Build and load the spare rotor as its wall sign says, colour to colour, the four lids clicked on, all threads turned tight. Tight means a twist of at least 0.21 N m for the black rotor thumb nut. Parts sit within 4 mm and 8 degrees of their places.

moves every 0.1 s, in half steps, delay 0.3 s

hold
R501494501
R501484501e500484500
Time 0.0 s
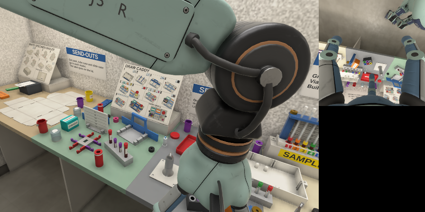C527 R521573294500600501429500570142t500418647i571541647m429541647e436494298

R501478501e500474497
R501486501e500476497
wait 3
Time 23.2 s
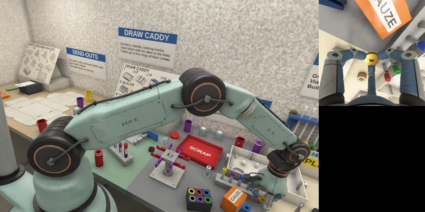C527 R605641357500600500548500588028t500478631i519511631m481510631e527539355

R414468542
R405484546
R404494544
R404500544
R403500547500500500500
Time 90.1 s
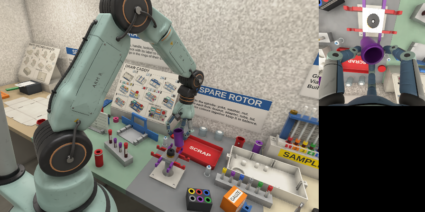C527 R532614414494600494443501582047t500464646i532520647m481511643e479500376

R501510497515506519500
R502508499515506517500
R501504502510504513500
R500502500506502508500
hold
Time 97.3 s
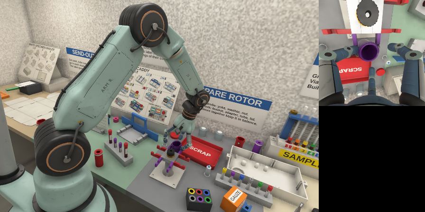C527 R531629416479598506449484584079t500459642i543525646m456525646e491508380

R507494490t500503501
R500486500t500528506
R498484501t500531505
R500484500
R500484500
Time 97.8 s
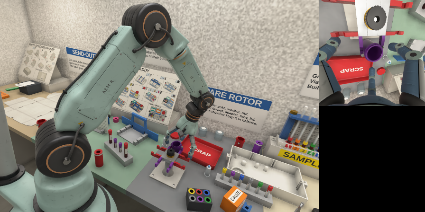C527 R533628413477597509449480584103t500423643i544526647m456525646e492508378

R500486500
hold
hold
R499502498
hold
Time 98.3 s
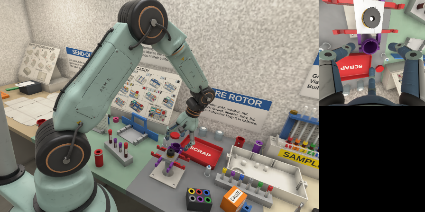C527 R533624414477597509449480584087t500448646i544526647m456525646e489506377

hold
hold
hold
hold
R500502500
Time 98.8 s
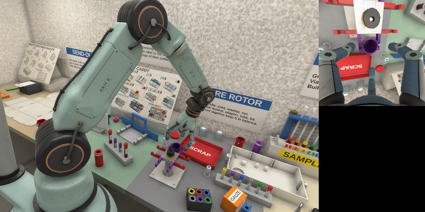C527 R532623414477597509449480584086t500448646i544526647m456525646e489506377

hold
hold
hold
hold
hold
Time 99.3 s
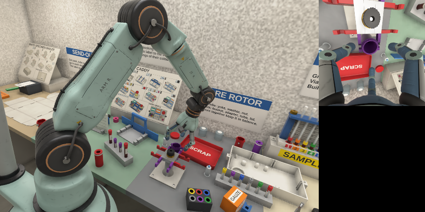C527 R533623414477597509449480584086t500448646i544526647m456525646e489506377

hold
hold
hold
hold
hold
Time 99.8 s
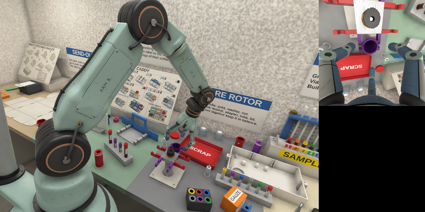C527 R533624414477597509449480584086t500448646i544526647m456525646e489506377

hold
hold
hold
R496486502500502500500
R490470507500506500500
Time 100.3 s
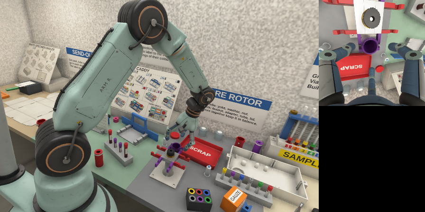C527 R533624414477597509449480584086t500448646i544526647m456525646e489506377

R469462519496516500500
R449460532493526499500i499499500m501499500
R440470541490532498500t500504500i495496500m506497500
R434484544491534500500t500501500i500499500m501500500
R435494545493534499500t500501500i501500500
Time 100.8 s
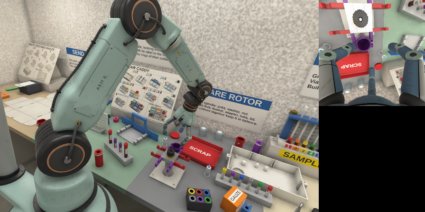C527 R528617417478597509456482588086t500448646i544526647m456525646e485503376

R437496545493536499500i501501500m498501500
R434498544493536499500
R434500544493536499500
R436500543493534499500
R434500544493536499500
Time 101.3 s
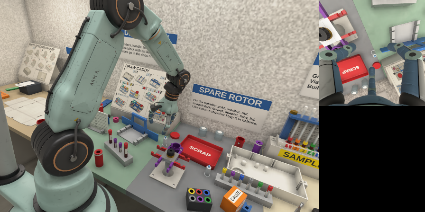C527 R511614429483598507487490599083t500450646i543525647m457525646e474499377

R434500544496536500500
R436500543496536500500
R436500543495534498500
R434500544495536498500
R435500545495536498500
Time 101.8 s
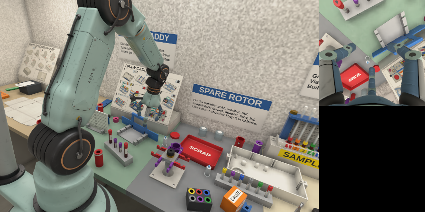C527 R493614440486599506519497598083t500450646i543525647m457525646e466497380

R434500544495536498500
R436500543496536500500
R434500544497536499500
R434500544497536497500
R434498544497536497500
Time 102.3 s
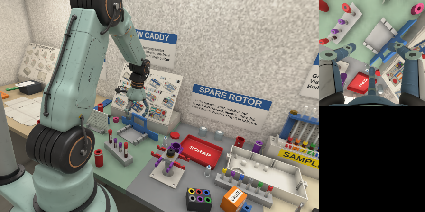C527 R476614452491599504550502586083t500450646i543525647m457525646e459498385

R434500544497536497500
R434500544497536497500
R436500543497536499500
R434500544499536498500
R436500543498536496500
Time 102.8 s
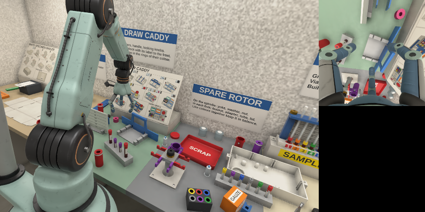C527 R460614463494600502574503567083t500450646i543525647m457525646e453501392

R434500544498536496500
R436502543498534496500
R440500541499532498500
R455500532499526498500
R472500520500516500500
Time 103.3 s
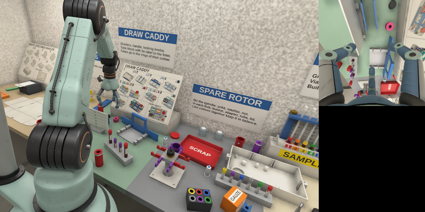C527 R441614476498600501593501536083t500450646i543525647m457525646e446506400

R488500508500508500500
hold
hold
hold
hold
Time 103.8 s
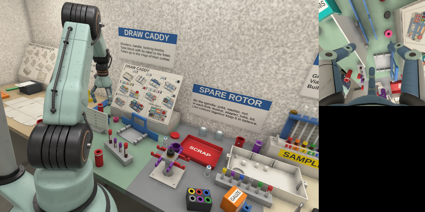C527 R432614482500600500598500520083t500450646i543525647m457525646e441511406

hold
R500498500
hold
hold
hold
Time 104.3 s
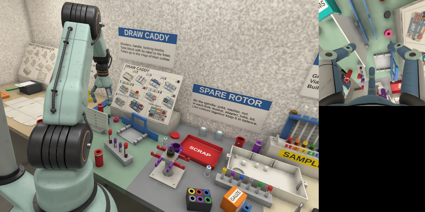C527 R432614482500600500598500520083t500450646i543525647m457525646e441511406

hold
B500501500
B500503500
B500507500
B500512500
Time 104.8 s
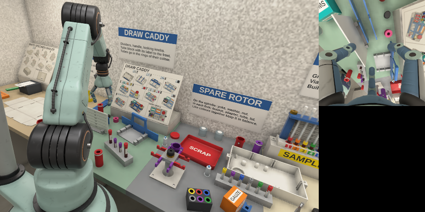C527 R432613482500600500598500520083t500450646i543525647m457525646e441510406

B500516499
B500520499
B500523499
B500526500
B500529499
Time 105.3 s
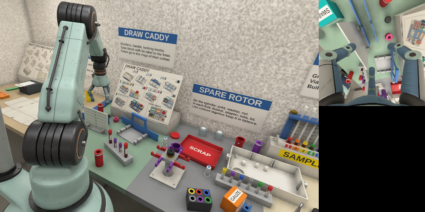C527 R428613485500600500598500520083t500450646i543525647m457525646e436510408

B500532499
B500534499
B499536499
B499537499
R500500500 B500538499
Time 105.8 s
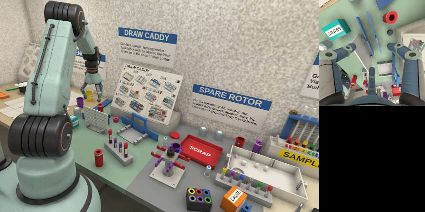C527 R414613492500600500598500519083t500450646i543525647m457525646e424510415

B500538499
B500538499
B500538499
B500536499
B500535499
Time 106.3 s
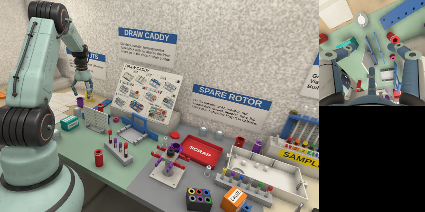C527 R397613501500600500598500519083t500450646i543525647m457525646e406511424

B500533499
B500531499
B500528499
B500525499
B500522500
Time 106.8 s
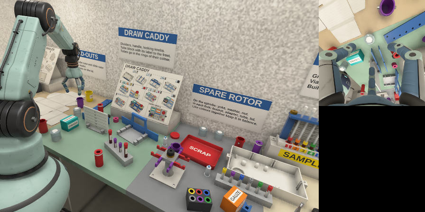C527 R380614510500600500598500519083t500450646i543525647m457525646e389511433

B500519500
B500515500
B499510499
B499506499
hold
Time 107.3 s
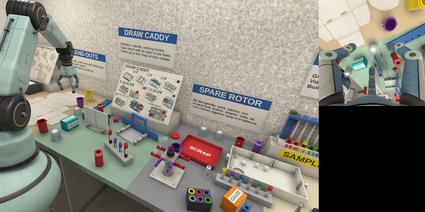C527 R369614516500600500598500518083t500450646i543525647m457525646e377511440

hold
hold
hold
R505504515
R513512532
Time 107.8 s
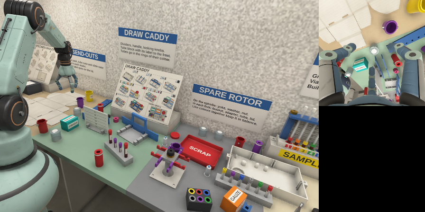C527 R367613517500600500598500518083t500450646i543525647m457525646e374511441

R524528555500498500500
R532542571
R531562569500498500500
R525576557
R513566532
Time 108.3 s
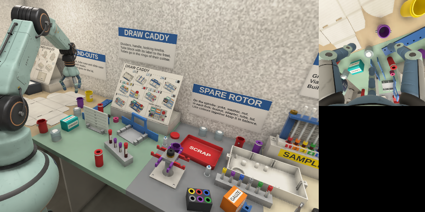C527 R371617526500600499598500519083t500450646i543525647m457525646e375516446

R505544511
R503520501
R500508500
hold
hold
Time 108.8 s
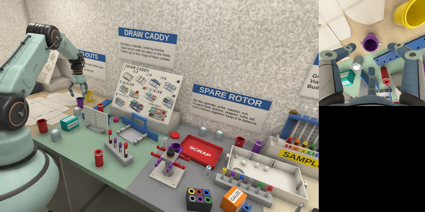C527 R376633536500600499598500520083t500450646i543525647m457525646e377531458

R502510495
R504522489502502499500
R502534490
R499540494500502500500
R499534498
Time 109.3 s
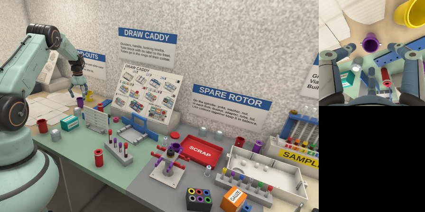C527 R376634535500600500598500520083t500450646i543525647m457525646e377531459

R500522500
R500512500
hold
hold
Rt500506500i495497500m505497500
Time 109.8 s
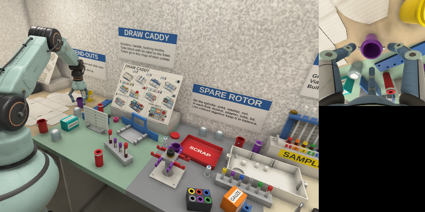C527 R376642534500600500598500518083t500450646i543525647m457525646e377534460

Rt500512500i490494500m510494500
Rt500512500i490494500m510494500
Rt500511500i490494500m510494500
Rt500501499i497497499m502499499
Rt500505498i492493497m505497498
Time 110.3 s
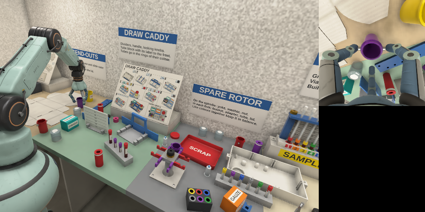C527 R376643534500600500598500518069t500458647i537522647m463521647e377534460

Rt500509497i487489495m508495497
Ri489490497
Rt500514498i487488497m509495498
Ri489487497m505497499
Rt500513497i489486496
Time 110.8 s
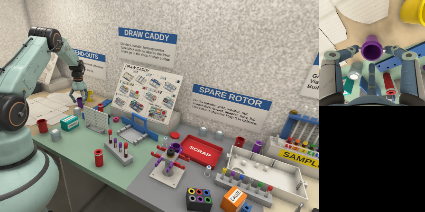C527 R376643534500600500598500518058t500459646i533522646m473515644e377534460

Rt500512497i490484496
hold
hold
Ri490483496
hold
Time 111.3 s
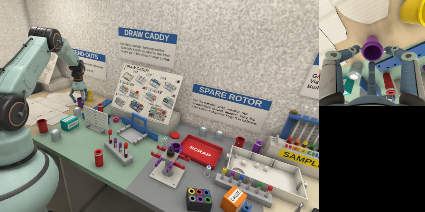C527 R376643534500600500598500518052t500461646i532524646m479512643e377534460

hold
hold
R500482500
R502460499i491483496
R502430499
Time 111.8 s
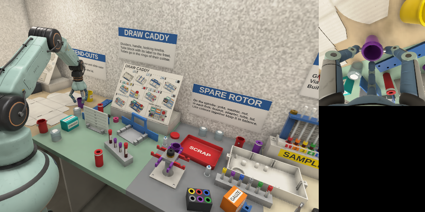C527 R376643534500600500598500518053t500461646i533523646m479512643e377534460

R502406499
R505390493500502500500
R513390485500504500500
R531406467500508500500
R548422448500512500500
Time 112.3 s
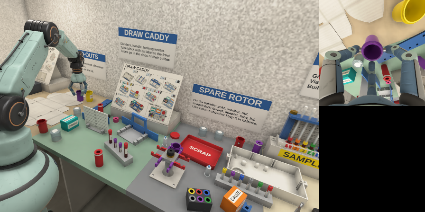C527 R377626534500600500598500518053t500461646i534522647m479512643e377528456

R562450430500516500500
R571474422498518501500
R574490418498518501500
R576498417499518498500
R577500416499520498500
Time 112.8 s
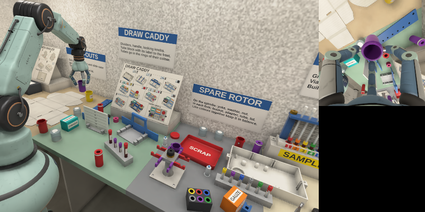C527 R388606520500600501600500508053t500461646i534522647m479512643e382511442

R577500416498520501500i490483496
R575500415498518501500
R574500418499518498500
R576498417499520498500
R576498417497520499500
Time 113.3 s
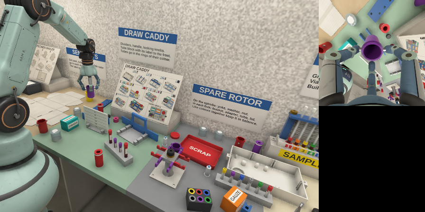C527 R406605500500600501600500491053t500461646i534522647m479512643e389501426

R576500417498518501500
R576500417500518500500
R574500418499520498500
R576500417499520498500
R574500418497518499500
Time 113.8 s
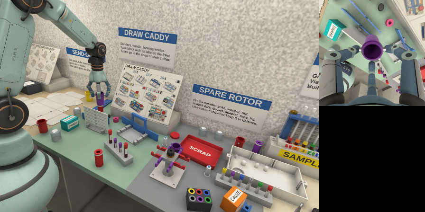C527 R427605477499600501597501474054t500460646i535521647m479512643e393495412

R576500417497518499500
R576500417499520498500
R576500417499520498500
R577500416497518499500
R577500416497518499500
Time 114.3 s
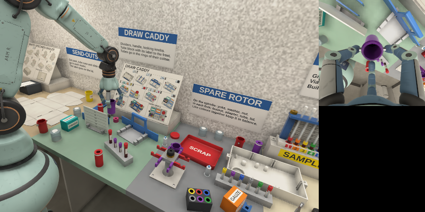C527 R449605452500600501589501455054t500460646i535521647m479512643e397493404

R576500417500520500500
R576500417500520500500
R577500416497518499500
R578500418497518499500
R578500418499520498500
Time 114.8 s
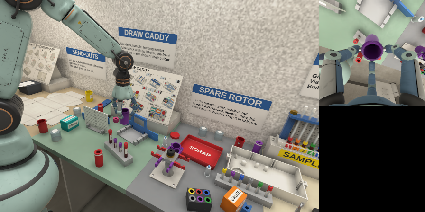C527 R469606429499600502580502440054t500460646i535521647m479512643e403493399

R576500417499520498500
R576500417499518498500
R576500419497518499500
R576502417497520499500
R574506418499520498500
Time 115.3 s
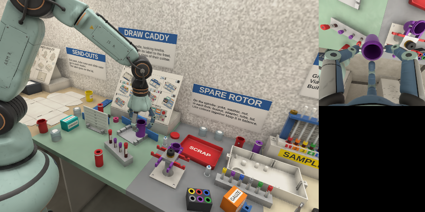C527 R487606408500600501569501427054t500460646i535521647m479512643e415497394

R571516422499518498500
R564526429500516500500
R544534452500510500500
R522534476499506498500
R508520494
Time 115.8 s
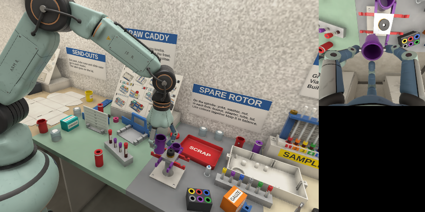C527 R509608384500600501554501416054t500460646i535521647m479512643e430505387

hold
hold
hold
R498500501
R496502500
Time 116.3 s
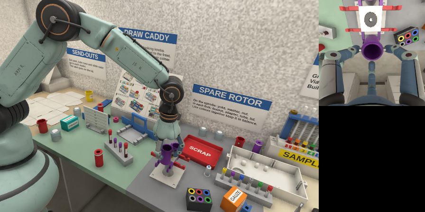C527 R513613379500600501550501414054t500460646i535521647m479512643e437510384

R495504498501498497500
R494504496
R494506496
R496508497499500498500
R497510499
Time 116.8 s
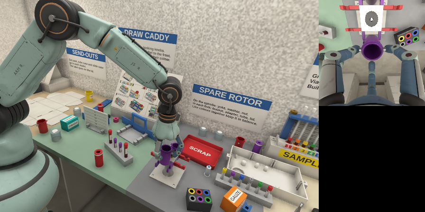C527 R513614379501600501551500414054t500460646i535521647m479512643e437509384

R498508501
R500508500
R500508500
R500506500
hold
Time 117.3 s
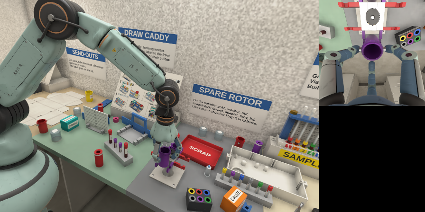C527 R512616378502600501551500414054t500460646i535521647m479512643e436509384

hold
hold
R500510500
R500522500
R500536500
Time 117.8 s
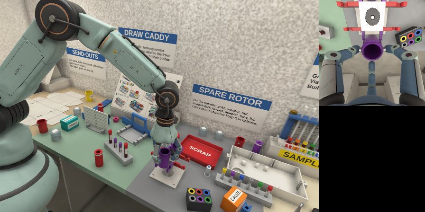C527 R512617378502600501551500414054t500460646i535521647m479512643e437509384

R502542499
R500542500503498501500
R501534502
R500526500
R500516500t500509498i491488497
